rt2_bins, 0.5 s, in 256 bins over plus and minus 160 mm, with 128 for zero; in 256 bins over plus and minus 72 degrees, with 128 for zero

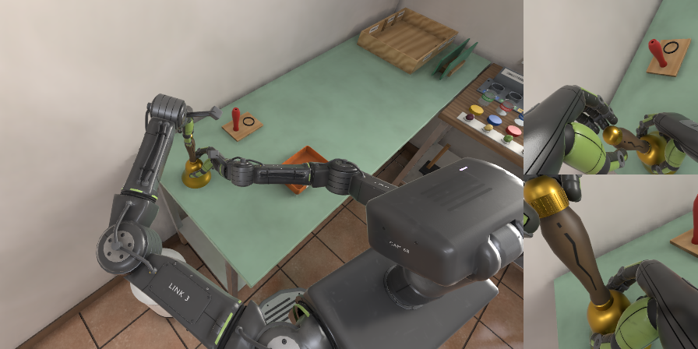R 647 141 60, 39 69 -61, 87 -48 0, 56, tips 15 10 124, 24 78 125, 7 83 125, -10 42 56, -22 41 51. L 641 140 212, 1 0 -100, -92 40 0, 34, tips 15 -22 124, 21 -71 125, 4 -71 125, -12 -71 122, -27 -73 109. Base. Camera 56 288 855, 47 -34 -82, -51 -86 7

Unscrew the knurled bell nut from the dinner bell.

0 128 128 128 128 128 128 147 128 128 128 128 128 128 128 128 128 128 128 128 128 128 128 129 130 128 129 128 58 166 128 128 128 128 128 128 128 128 128 128 128 128 128 128 128 128 128 128
